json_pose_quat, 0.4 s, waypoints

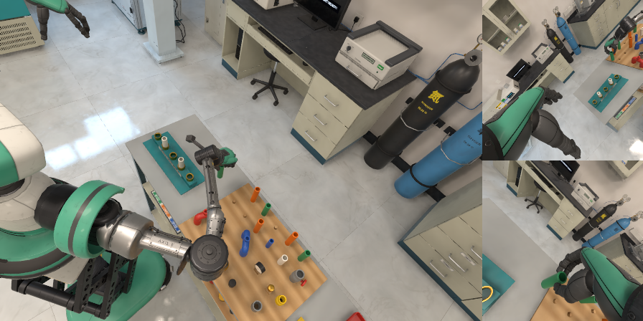R 427 -433 202, 0 -1 -100, 90 -44 1, 17, tips 15 30 124, 24 63 125, 6 62 125, -10 42 56, -22 42 51. L 480 132 565, 0 0 -100, -62 78 0, 96, tips 15 12 123, 21 -106 124, 4 -106 125, -13 -107 122, -28 -104 102. Base. Camera -155 -541 1111, 57 4 -82, 27 -95 15
{"right": {"position": [0.427, -0.433, 0.202], "rotation": [0.004, 0.849, 0.529, 0.000], "gripper": 0.017, "thumb": [0.015, 0.030, 0.124], "index": [0.024, 0.063, 0.125], "middle": [0.006, 0.062, 0.125], "ring": [-0.010, 0.042, 0.056], "little": [-0.022, 0.042, 0.051]}, "left": {"position": [0.480, 0.132, 0.565], "rotation": [0.001, -0.329, 0.944, 0.000], "gripper": 0.096, "thumb": [0.015, 0.012, 0.123], "index": [0.021, -0.106, 0.124], "middle": [0.004, -0.106, 0.125], "ring": [-0.013, -0.107, 0.122], "little": [-0.028, -0.104, 0.102]}, "base": [0.000, 0.000, 0.000]}

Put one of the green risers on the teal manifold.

{"right": {"position": [0.475, -0.291, 0.216], "rotation": [0.004, 0.848, 0.530, 0.001], "gripper": 0.003, "thumb": [0.016, 0.040, 0.122], "index": [0.023, 0.059, 0.123], "middle": [0.006, 0.056, 0.123], "ring": [-0.011, 0.042, 0.056]}, "left": {"position": [0.480, 0.133, 0.565], "rotation": [0.000, -0.329, 0.944, 0.000]}}
